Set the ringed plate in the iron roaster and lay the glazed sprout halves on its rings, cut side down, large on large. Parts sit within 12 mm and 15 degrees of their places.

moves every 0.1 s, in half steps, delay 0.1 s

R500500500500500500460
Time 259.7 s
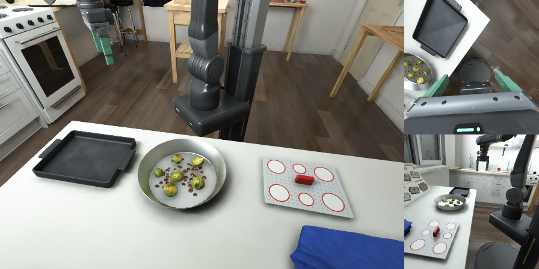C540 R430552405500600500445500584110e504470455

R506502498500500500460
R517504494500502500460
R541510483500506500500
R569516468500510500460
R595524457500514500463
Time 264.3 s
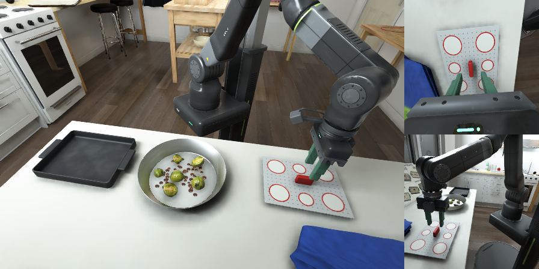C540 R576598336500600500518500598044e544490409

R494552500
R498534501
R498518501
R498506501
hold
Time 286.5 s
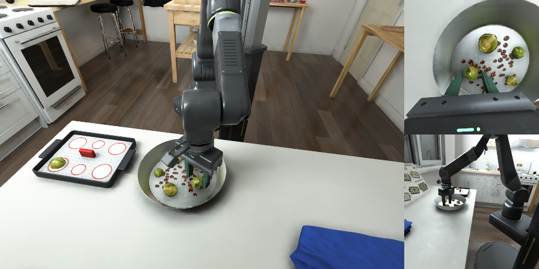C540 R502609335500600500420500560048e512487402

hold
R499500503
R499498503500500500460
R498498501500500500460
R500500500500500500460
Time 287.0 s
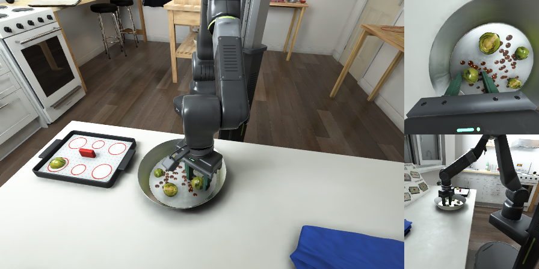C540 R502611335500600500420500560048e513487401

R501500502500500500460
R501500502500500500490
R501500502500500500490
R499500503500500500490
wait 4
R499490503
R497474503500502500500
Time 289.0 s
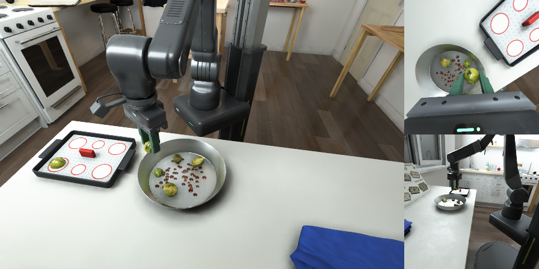C540 R467587347501600500430500571035e499479418

R379510542501510502500
R381514541500510500500
R382518543500510500500
R382522543501510502500
R383528541501510502500
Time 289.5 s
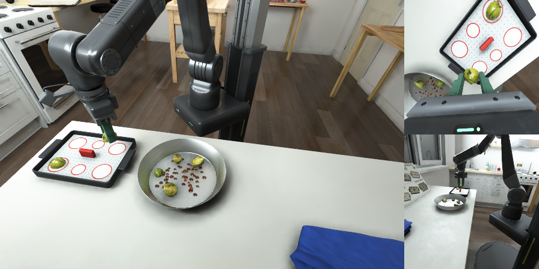C540 R436590358501600500437501578035e485481418

R387532539501510502500
R399536537501510502500
R414534532501508502500
R442526521499506503500
R468516512499504503500
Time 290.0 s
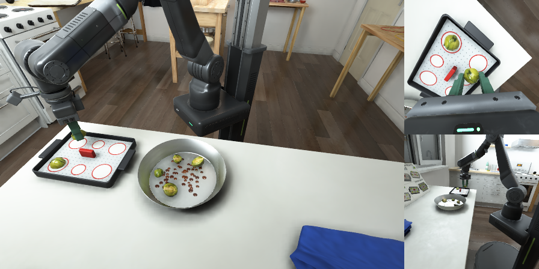C540 R407599368501600500444500583035e468488414

R489506506
hold
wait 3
R503500501
R504498501
hold
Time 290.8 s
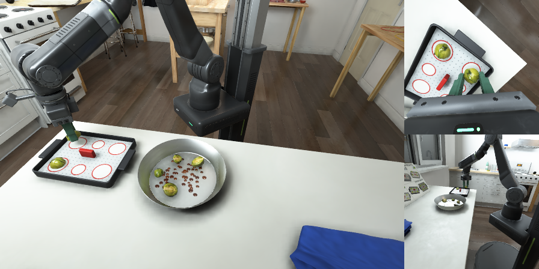C540 R403601370500600500445500584035e466490413

hold
hold
R501506502
R501514502
R501526502
R501532502
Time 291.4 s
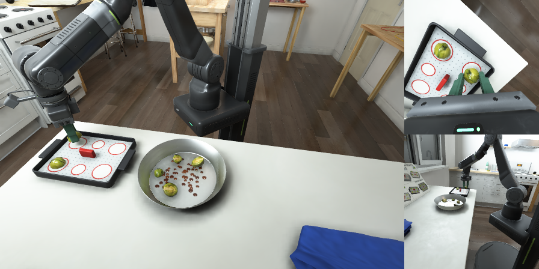C540 R403603370500600500445500584035e465491412

R501526502
R501514502500500500513
hold
hold
hold
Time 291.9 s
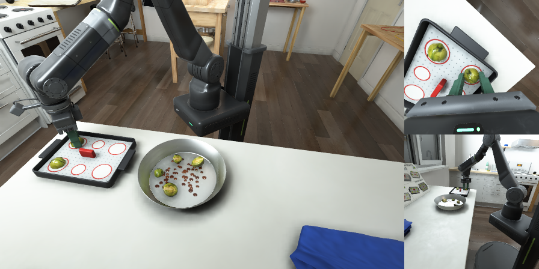C540 R403608370500600500445500584035e464492411

hold
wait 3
R501496502
R503490501
R508474497501504496500
R518458491501508491500
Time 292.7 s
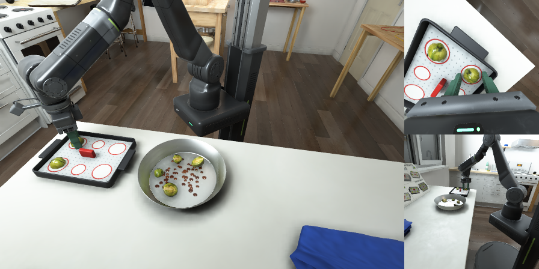C540 R403608370500600500445500584048e464492411

R540448481503516484500
R564446470506524476500
R589456457507528472500
R604472447506528470500
R614486444507528472500
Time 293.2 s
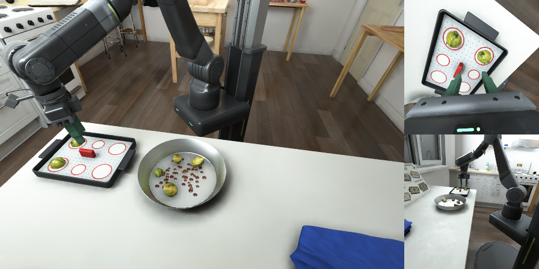C540 R416596363517599502460504592048e469489411

R615496443507526474500
R617502442506524475500
R617506442504522475500
R615506443504522475500
R615506441504524477500
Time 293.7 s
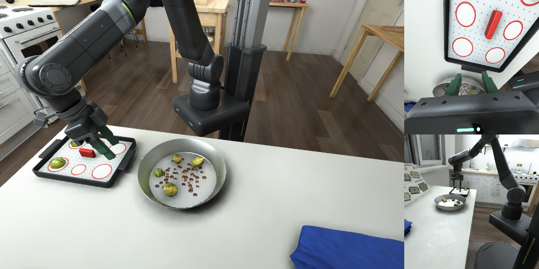C540 R447595347539592501484505599048e476490405

R615506441504524477500
R614506444504522475500
R603502450504522477500
R588500455503520480500
R561498469502514487500
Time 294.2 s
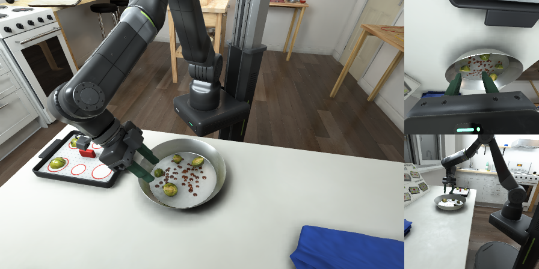C540 R476596332557582496505502600048e483492398

R535498485501508491500
R513498495
hold
hold
hold
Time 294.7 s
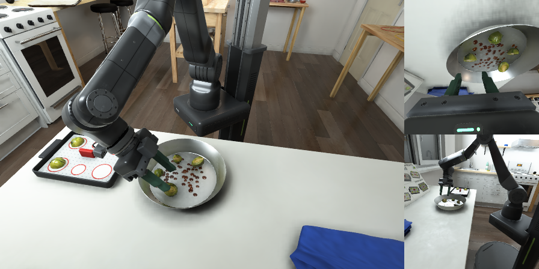C540 R485596327562578493512500599048e485493396

R501498504
hold
R501504502
R501514502
R501528502
R501540502
R501544502
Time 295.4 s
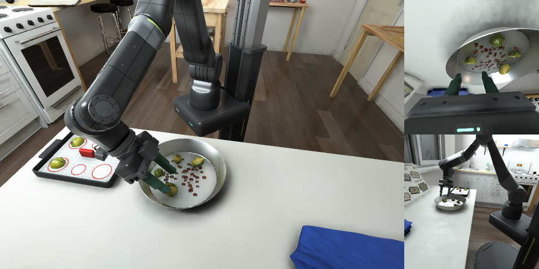C540 R485599327562578493512500599048e485495395

R501538502
R499526503
R499514503
R501504502
hold
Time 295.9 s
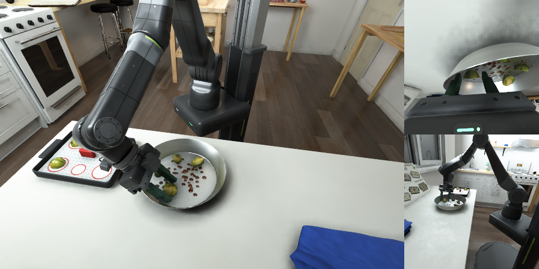C540 R485608327563578493512500599048e483498390

R501498502500500500460
R501498504500500500460
R501498504500500500460
R501498502
R499498503500500500464
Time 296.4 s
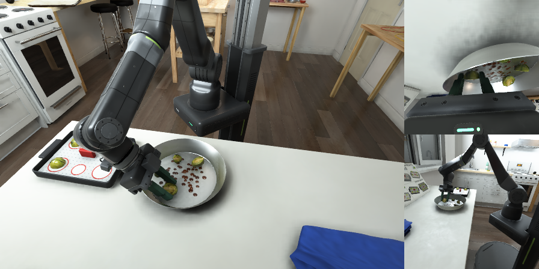C540 R485609327563578493512500599034e483499390

hold
R501498502
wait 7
R499498504
hold
hold
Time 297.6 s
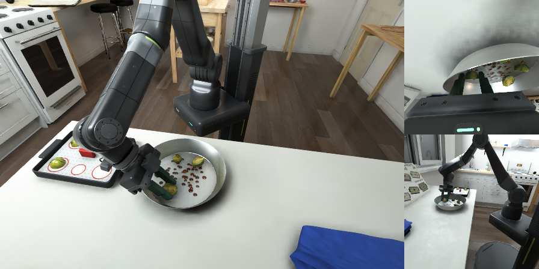C540 R485609327563578493512499599033e483499390

hold
R501494502
R501490502
R499476504499500504500
R496464506502502512500
R487452511505502526500
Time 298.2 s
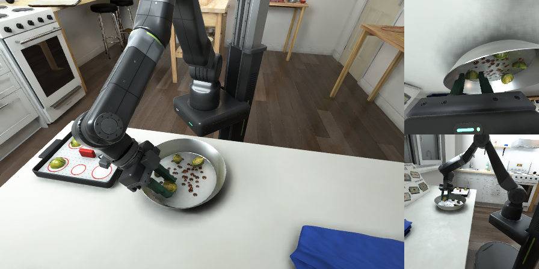C540 R484604327559580493513499599033e485496393

R479448518509502542500
R465454528510504556500
R452464537513506564500
R438478546513506565500
R428490554514504567500
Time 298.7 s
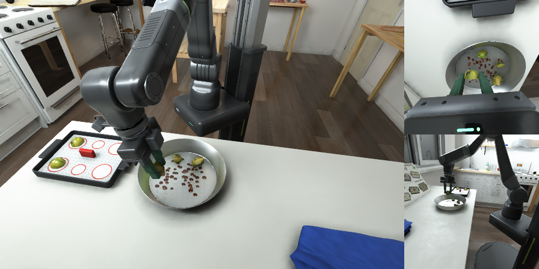C540 R474594335515599501518496598033e496485406

R420502561514504567500
R415508563514504567500
R411512566514506567500
R411514566514506567500
R413516566514504567500
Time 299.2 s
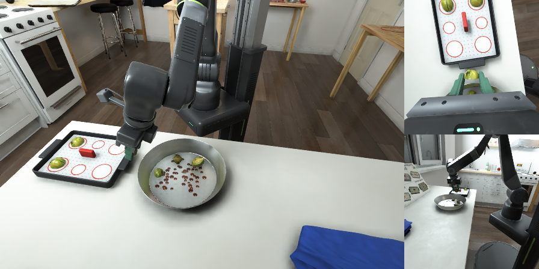C540 R454596350462592513524496597033e500483409

R415514565513504565500
R424508560512504562500
R436504551511502553500
R457502535507502538500
R477500519503500520500
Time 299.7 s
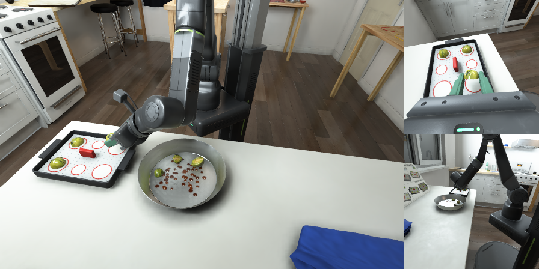C540 R434598365421556524529499596033e496490398

R491498510501500508500
hold
hold
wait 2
R499504503
R499512503
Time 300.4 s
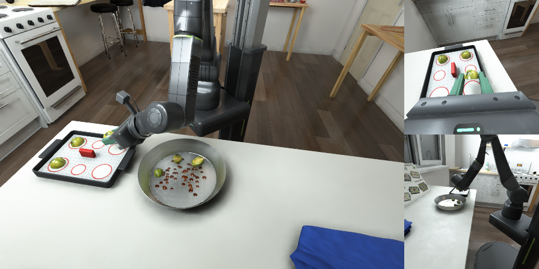C540 R433598366419553524529500596033e495490397

R499522503
R501530502
R503528501
R503522501
R503512501
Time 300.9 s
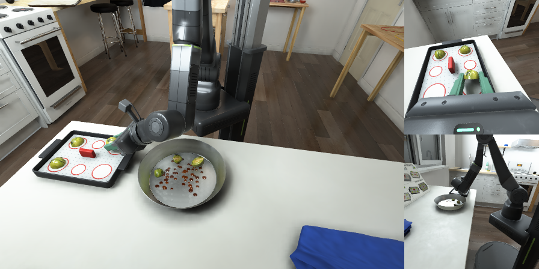C540 R433605366419553525529500596033e494494393

R503506503500500500515
hold
hold
hold
R501498502
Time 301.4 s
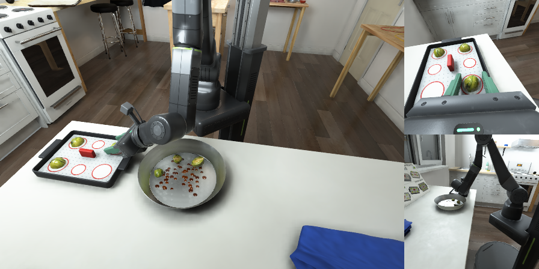C540 R433606366419553525529500596048e494495391

hold
hold
hold
R501496502
R501488502
R506472500
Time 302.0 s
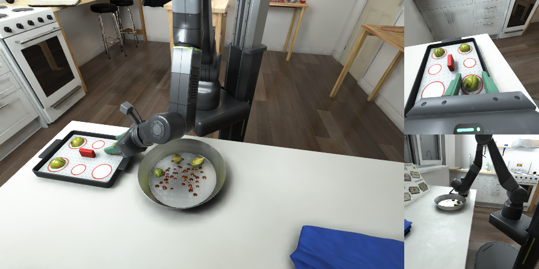C540 R433606366419553525529500596048e494495392

R516458498499500496500
R543448495497500492500
R572448488497500491500
R602462482496500489500
R620482479498500488500
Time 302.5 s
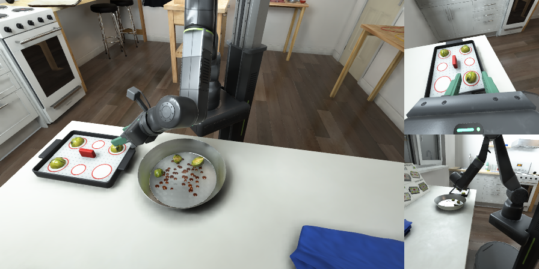C540 R448594363423559523529500596048e505486402

R628498479498502488500
R630506476496502489500
R632512475497500491500
R630512478498500490500
R622510479498500488500
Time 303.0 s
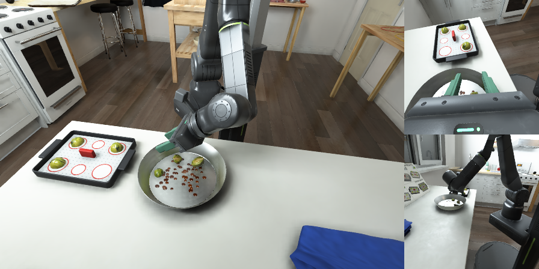C540 R479595356428566521529500596048e519486403

R606508482498502490500
R574504488497502492500
R542502493
R516500498
hold
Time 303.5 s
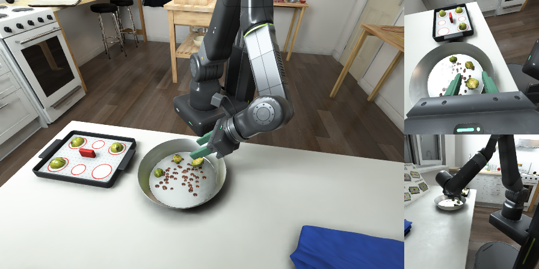C540 R500596353432570520529500596048e529488403

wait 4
R496500499
hold
R498500501
hold
hold
R498506501
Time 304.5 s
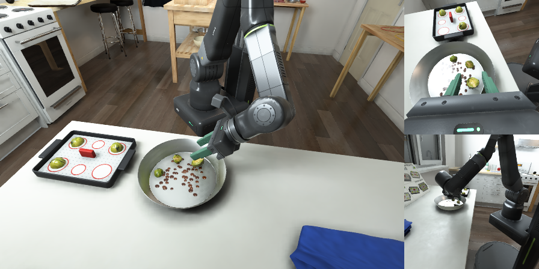C540 R500596352432571521529500596048e530489403

R499514503
R499528503
R501540502
R500544500
R500540500
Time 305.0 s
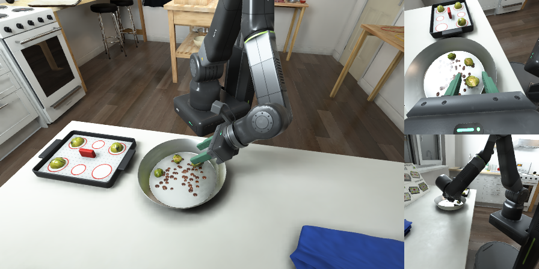C540 R500602352432570521529500596048e531491399

R499528503
R499514503
R498504501
hold
R499500503
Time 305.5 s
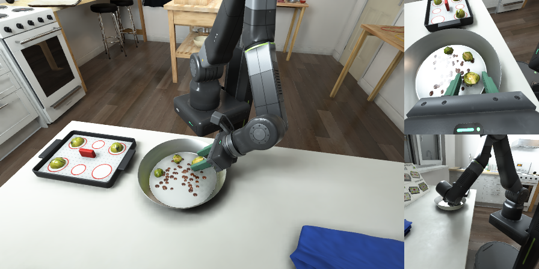C540 R500608352432571521529500596048e532494395

R499500503500500500460
R501500502500500500460
R500500500500500500460
R498500501500500500464
hold
hold
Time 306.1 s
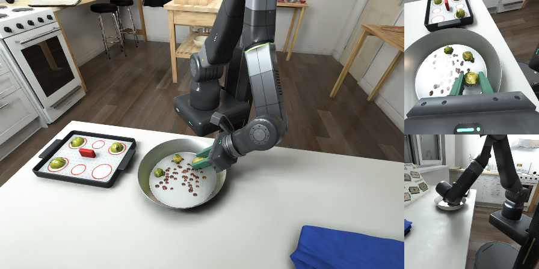C540 R500609352432570521529500596033e532495395

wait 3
R499490503499500498500
R496476501497500492500
R489456500495500481500
R482442498490500467500
R466442495485500452500
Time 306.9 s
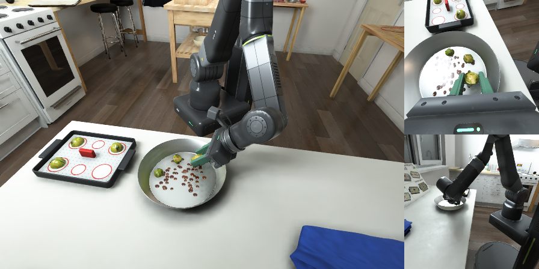C540 R499604352437575519529500596033e529490400

R450450491482500440500
R431464487482500434500
R417478483480500435500
R406490481478500435500
R399498480478500435500
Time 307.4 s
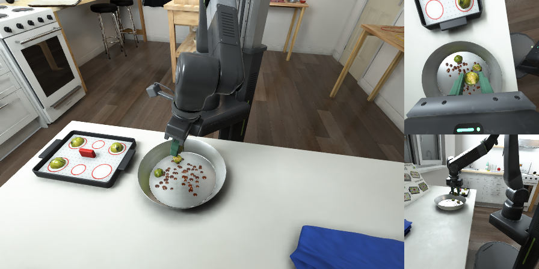C540 R484593349485599505529499596033e508478418

R394506479480500435500
R392514480480500435500
R392518480480500435500
R393518482480498435500
R402516483480498439500
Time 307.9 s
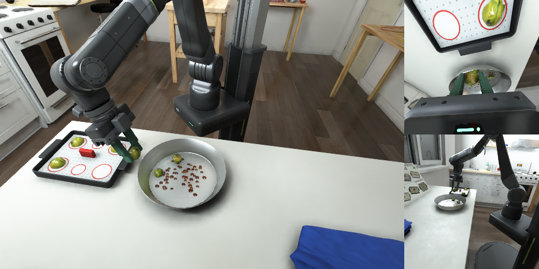C540 R453596343548586486530499596033e472491406

R419514487483500447500
R448510491488500462500
R473506497492500479500
R491500499497500492500
hold
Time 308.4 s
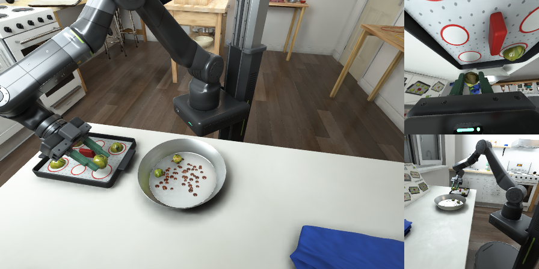C540 R437599340575562477529500596033e453505401

hold
hold
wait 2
R505500502
hold
R503498501
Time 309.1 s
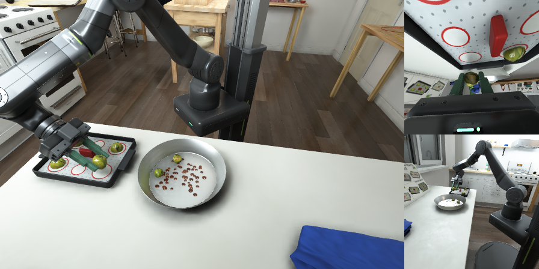C540 R437599340575562477529500596033e453506400

hold
hold
R503506501
R503516501
R503528501
R501534502
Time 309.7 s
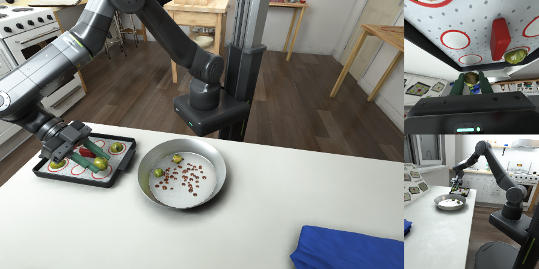C540 R438601340575562477529500596033e452507400

R501528502
R501514502500500500515
R501504502
hold
R501502502
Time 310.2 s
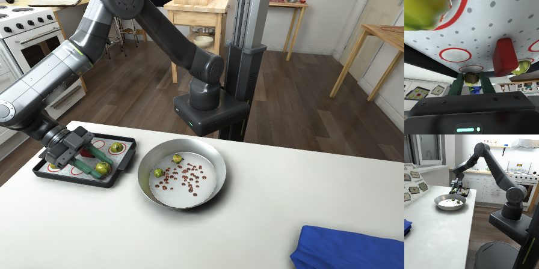C540 R438606340575562477529500596048e451510398

hold
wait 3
R499498503
hold
hold
hold
